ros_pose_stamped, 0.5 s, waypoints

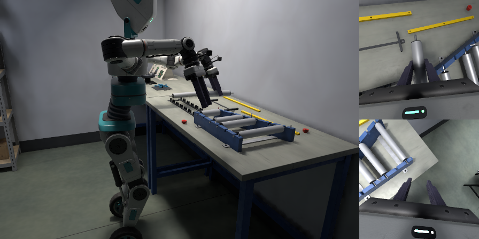R 344 -527 217, 31 -29 -91, -57 -82 7, 52. L 589 -39 138, 39 -15 -91, 7 -98 20, 37. Base. Camera -24 -1599 523, 22 92 -32, 97 -22 1
right_pose: {position: {x: 0.3443, y: -0.5268, z: 0.2166}, orientation: {x: 0.933, y: -0.287, z: 0.194, w: 0.097}}
right_gripper: {position: 0.0523}
left_pose: {position: {x: 0.5892, y: -0.0392, z: 0.1377}, orientation: {x: 0.976, y: 0.056, z: 0.193, w: 0.090}}
left_gripper: {position: 0.0372}
base: {forward: 0.0000, left: 0.0000, turn_left: 0.000}

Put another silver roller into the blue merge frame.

right_pose: {position: {x: 0.3455, y: -0.5268, z: 0.2170}, orientation: {x: 0.935, y: -0.279, z: 0.195, w: 0.099}}
left_pose: {position: {x: 0.5888, y: -0.0385, z: 0.1391}, orientation: {x: 0.975, y: 0.056, z: 0.194, w: 0.091}}
left_gripper: {position: 0.0271}
base: {forward: 0.0421, left: -0.0037, turn_left: -0.161}
